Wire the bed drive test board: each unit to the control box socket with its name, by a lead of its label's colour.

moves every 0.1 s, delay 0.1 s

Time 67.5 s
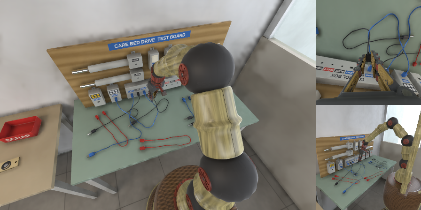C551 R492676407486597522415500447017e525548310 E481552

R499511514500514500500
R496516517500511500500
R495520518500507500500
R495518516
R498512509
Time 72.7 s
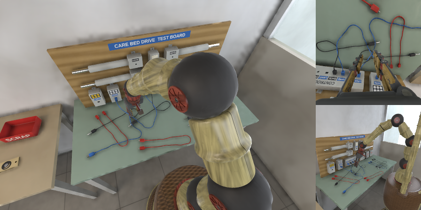C551 R460675376486596523416501446036e518542292 E481552

R432500517499493501500
R433501517500493501500
R433501517500493501500
R435504516500493502500
R442518515500493502500
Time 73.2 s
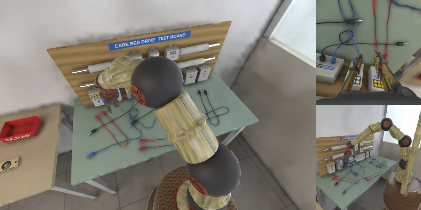C551 R426675384484597520423500436036e499551304 E481552

R452534513501493501500
R468542510501495501500
R481539508
R493524504
R498510502
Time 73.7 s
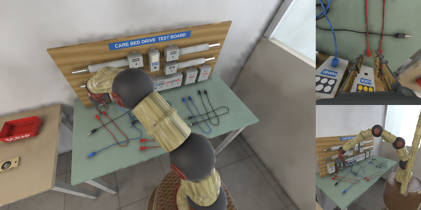C551 R408691390482597518429500430036e484566314 E481552

R500500500500499501500
hold
hold
hold
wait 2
R502500500
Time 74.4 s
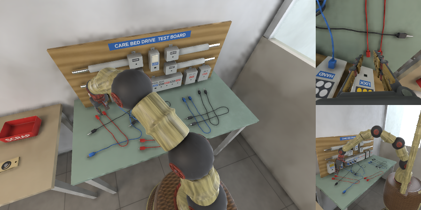C551 R407692390481596518429499429036e483568316 E481552

hold
hold
hold
R499510501
R498520503501501500500
R497526504
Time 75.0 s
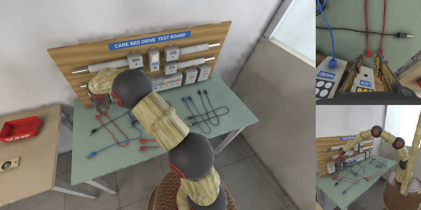C551 R407693391481596518429499429036e482568316 E481552

R497521505
R498517504
R499515502
R499509501
hold
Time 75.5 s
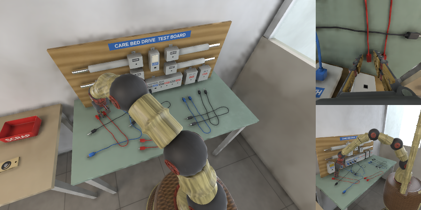C551 R406704392481596519429500430036e479575320 E481552

R500500500
R501501500500500500464
hold
hold
R501500499
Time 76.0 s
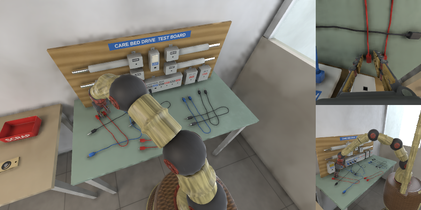C551 R405704393481596519429500430036e478576320 E481552

hold
hold
hold
hold
hold
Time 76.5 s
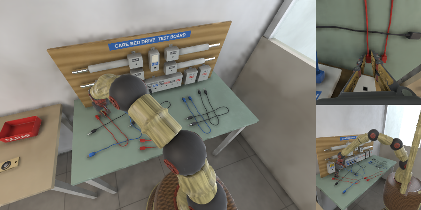C551 R405705393481596519429500430018e478576320 E481552

hold
hold
hold
R506485494500501500500
R511470488500503500500
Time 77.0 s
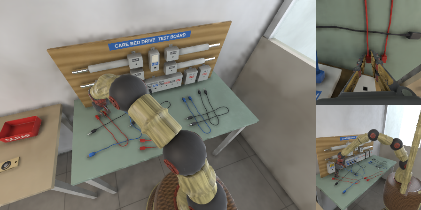C551 R406704392482596519429500430017e478576320 E481552

R514458482500508501500
R516461478500514500500
R515463476500518499500
R515465475499520499500
R516467476499521500500
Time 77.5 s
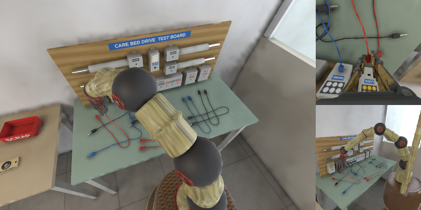C551 R411687384484596523418500443017e486562309 E481552

R519470477499521500500
R521474477500520499500
R524478478500520499500
R527482479499521499500
R530485480499521500500
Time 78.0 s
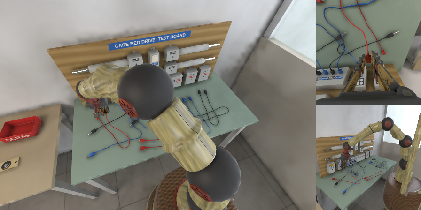C551 R422671371494596527402500479017e494551297 E481552

R533490482499521500500
R536493482500521500500
R539497483500520499500
R540499484500520499500
R541501485499520499500
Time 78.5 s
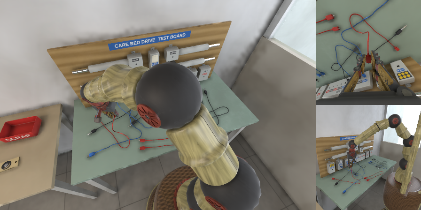C551 R437666363502596527401499512017e504544289 E481552

R541502486499521500500
R542505487500521500500
R543507489500520499500
R544511493500520499500
R545515496499520499500
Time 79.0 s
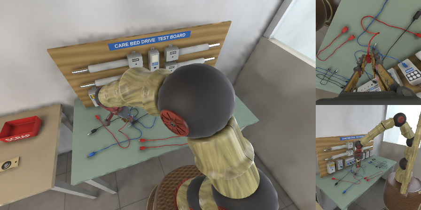C551 R460668356513596523413499549017e513541284 E481552

R545519500500520500500
R544522502500519500500
R542525505500517499500
R540527508500516499500
R539529509500516499500
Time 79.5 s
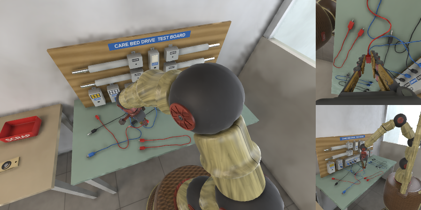C551 R479678357519597518432500573017e517542286 E481552

R538528509501516500500
R538528509501515500500
R538528509501515500500
R534529509500513500500
R528528507501511500500
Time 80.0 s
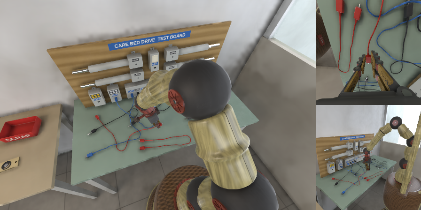C551 R501694362524597511458500591017e518547295 E481552

R518527504501507499500
R509522502501503499519
R502514501
hold
hold
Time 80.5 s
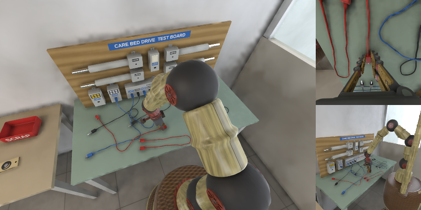C551 R507704363525596509466501594020e517553303 E481552

hold
hold
hold
hold
R495487497500499500500
R490474496500497500500
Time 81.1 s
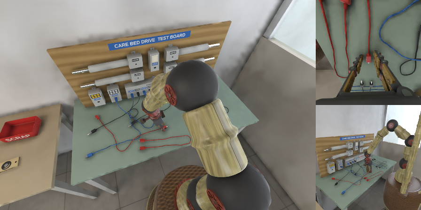C551 R507704364525596509465500594036e517553303 E481552

R488470496500493501500
R490477496500488500500
R489482497500483500500
R485484497500479500500
R479485497499472500500
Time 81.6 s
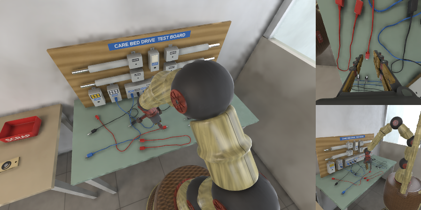C551 R501692362523596513451500587036e520546294 E481552

R473488497499467500500
R467492498500464500500
R464498497500463500500
R463500497500463501500
R463501498499463501500
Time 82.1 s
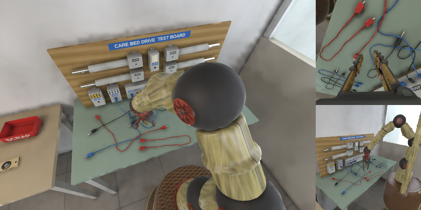C551 R486686361513596524411501546036e519543288 E481552

R462500498500463501500
R461501498500463501500
R462500499500463501500
R462501500499463501500
R462501500500462501500
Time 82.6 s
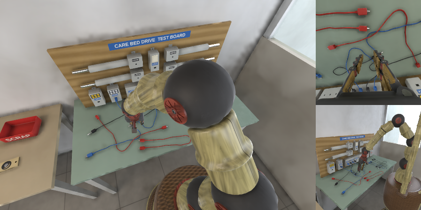C551 R467686360496596526402501482036e515543289 E481552

R462501501500462501500
R461500501500463501500
R461500502499463501500
R461500502499463501500
R461501502500463501500
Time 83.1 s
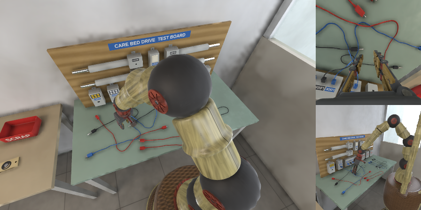C551 R447686361481597518434501425036e508544295 E481552

R460500502500463501500
R459500502500462501500
R458500503500462501500
R458501503500463501500
R458500503500463501500
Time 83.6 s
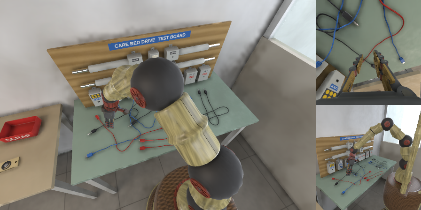C551 R426686362474597502495500400036e498552303 E481552

R459500503500463501500
R461502502499466501500
R465505501500470501500
R474513499500478501500
R482518498500486501500
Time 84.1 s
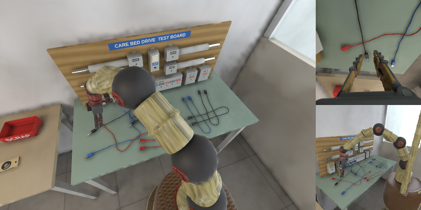C551 R405687364478596485553499415036e484564313 E481552

R492515498500494501500
hold
R501500499
hold
R501501499
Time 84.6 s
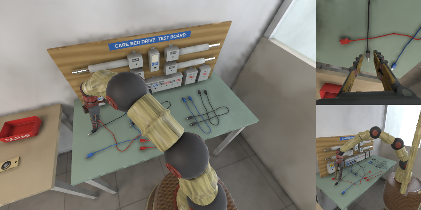C551 R400692363479596483564500423036e479570315 E481552

hold
hold
R498509498
R495519497
R495524495500501500500
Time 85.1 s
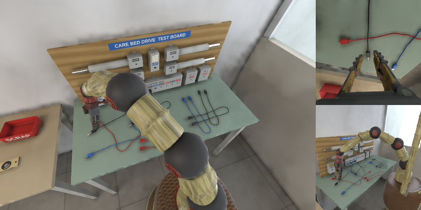C551 R399695363479596483564500423036e478570315 E481552

R496520496
R497517496
R497515497
R499509498
hold
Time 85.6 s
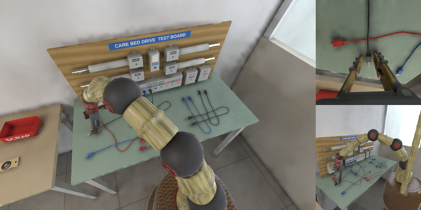C551 R397704361479596483563500422036e475576317 E481552

hold
R501500499501500500464
hold
R501500499500500500500
hold
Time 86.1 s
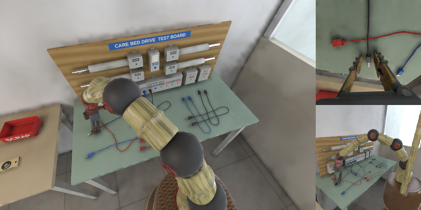C551 R396704361479597484563500422036e474576317 E481552

R501500500
hold
hold
hold
hold
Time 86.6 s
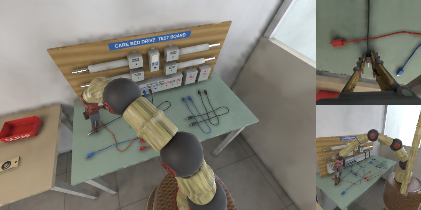C551 R396704361479596483563500422017e474576317 E481552

hold
hold
hold
R506486504500501500500
R512472508500502500500
R516463510500506501500
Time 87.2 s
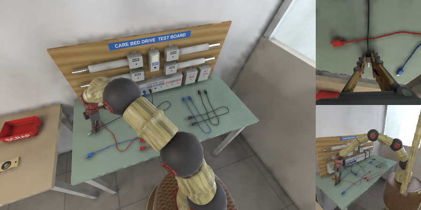C551 R397703361480596483563500422017e475575316 E481552

R517468508500511500500
R519471509500516500500
R524473510500520499500
R534474516500525499500
R542475521500529500500
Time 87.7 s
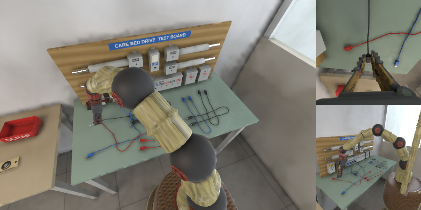C551 R405688366476596488548501412017e486563313 E481552

R547476524500531500500
R548477525500532500500
R548477525500532499500
R548477525500532499500
R548477525500532499500
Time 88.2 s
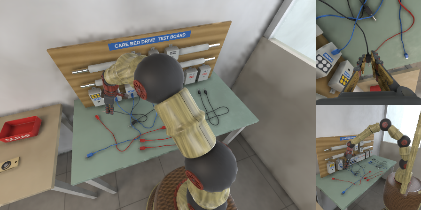C551 R428674379473596503491500400017e502551308 E481552

R548477525500533499500
R548476526500533499500
R547476527500533499500
R547476527500533499500
R546477526500533499500
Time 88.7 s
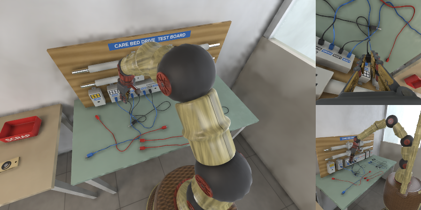C551 R452662392478596516438499422017e514544303 E481552

R543477525500531499500
R539480523500527499500
R529485519500521499500
R519491516500515499500
R506498518501508499500
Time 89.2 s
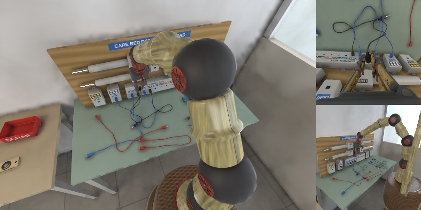C551 R473651404489597524408499461017e520541301 E481552

R499504521501504499500
R497505515
hold
R501499499
hold
